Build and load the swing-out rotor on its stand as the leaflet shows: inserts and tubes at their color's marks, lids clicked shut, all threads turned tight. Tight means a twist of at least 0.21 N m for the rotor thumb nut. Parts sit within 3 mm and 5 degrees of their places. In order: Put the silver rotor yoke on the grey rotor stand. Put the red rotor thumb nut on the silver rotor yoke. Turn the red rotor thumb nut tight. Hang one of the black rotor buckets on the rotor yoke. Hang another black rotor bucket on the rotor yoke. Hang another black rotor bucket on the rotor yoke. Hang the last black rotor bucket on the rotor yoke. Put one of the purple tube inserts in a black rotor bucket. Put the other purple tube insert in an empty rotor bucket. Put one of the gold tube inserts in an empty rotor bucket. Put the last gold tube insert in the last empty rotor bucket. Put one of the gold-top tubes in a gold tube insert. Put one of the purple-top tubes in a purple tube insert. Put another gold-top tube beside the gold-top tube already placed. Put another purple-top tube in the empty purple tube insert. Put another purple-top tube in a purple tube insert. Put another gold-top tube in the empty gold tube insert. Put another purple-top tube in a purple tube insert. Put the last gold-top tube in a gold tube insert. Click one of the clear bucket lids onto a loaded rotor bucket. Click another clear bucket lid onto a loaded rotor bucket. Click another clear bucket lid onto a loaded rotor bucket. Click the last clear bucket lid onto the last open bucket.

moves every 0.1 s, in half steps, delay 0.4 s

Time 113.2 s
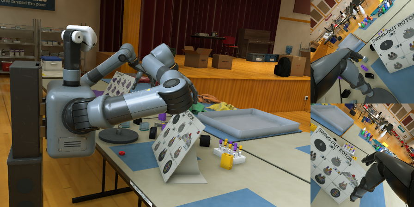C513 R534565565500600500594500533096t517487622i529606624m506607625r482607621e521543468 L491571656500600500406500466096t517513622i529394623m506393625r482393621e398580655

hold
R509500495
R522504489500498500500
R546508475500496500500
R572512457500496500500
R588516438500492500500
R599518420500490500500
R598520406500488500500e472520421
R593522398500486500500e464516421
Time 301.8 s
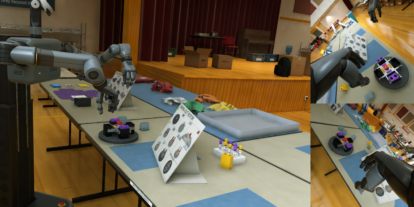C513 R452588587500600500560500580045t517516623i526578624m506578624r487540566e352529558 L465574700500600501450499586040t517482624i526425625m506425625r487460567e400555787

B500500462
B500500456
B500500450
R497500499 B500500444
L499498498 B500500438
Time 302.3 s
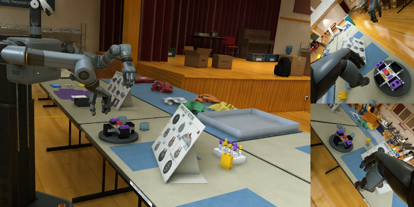C513 R444588577500600500566500575045t517516623i526578624m506578624r487540566e344529556 L465574688500600501457499590040t517482624i526425625m506425625r487460567e407555781

B500500432
B500500428
L499500498 B500500424
R497498499 B500500421
B500500419
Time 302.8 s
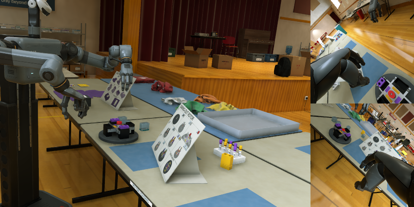C513 R415588551500600500582500558045t517516623i526578624m506578624r487540566e311529554 L462574654500600501479499598040t517482624i526425625m506425625r487460567e428555757

B500500417
B500500416
B500500416
B500500416
B500500416
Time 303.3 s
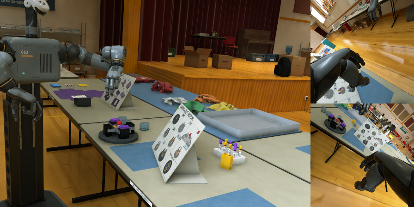C513 R376588531500600500594500534045t517516623i526578624m506578624r487540566e281529560 L449574618500600501506499600040t517482624i526425625m506425625r487460567e442555730

B500500418
B500500422
B500500425
B500500429
B500500434
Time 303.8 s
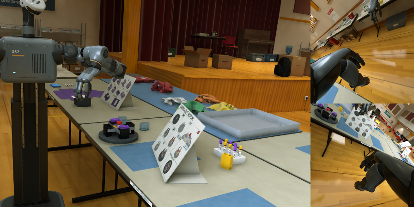C513 R325588521500600500600500503045t517516623i526578624m506578624r487540566e244529579 L422574581501600500536499593040t517482624i526425625m506425625r487460567e450555689

L501500502 B500500439
R502500499 B500500445
B500500451
B500500459
R503498501 L503500501 B500500465
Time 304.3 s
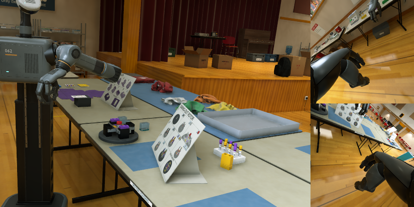C513 R278588527500600500597500474045t517516623i526578624m506578624r487540566e214529609 L388574556501600500562499579040t517482624i526425625m506425625r487460567e445555648

B500500472
R503500501 L503500501 B500500480
B500500487
R504500500 L504500502
B502500502
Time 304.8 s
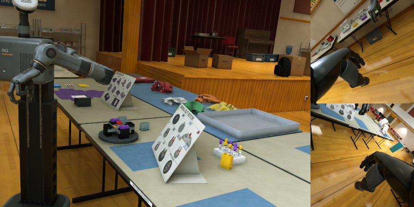C513 R255588535500600500592500460045t517516623i526578624m506578624r487540566e204529626 L368574548501600500573499568040t517482624i526425625m506425625r487460567e438555630

B507500510
B512500517
B517500523
R501502495 L501502495 B522501530
B527501536
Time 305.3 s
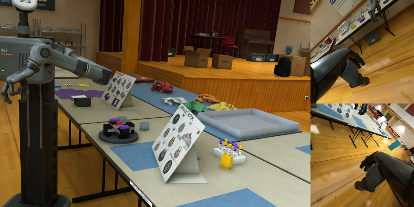C513 R252588536500600500591500458045t517516623i526578624m506578624r487540566e203529628 L365574547501600500574499567040t517482624i526425625m506425625r487460567e437555627

B532501541
R503500498 B536501545
L502502499 B540502552
B544502558
B548503562
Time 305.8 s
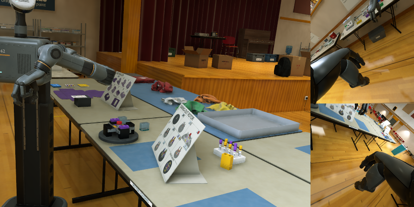C513 R268588518500600500595500468045t517516623i526578624m506578624r487540566e209529607 L380574540501600500567499575040t517482624i526425625m506425625r487460567e442555629

L504500500 B552503566
B555504570
B558504573
R504500500 B560504576
B561505578
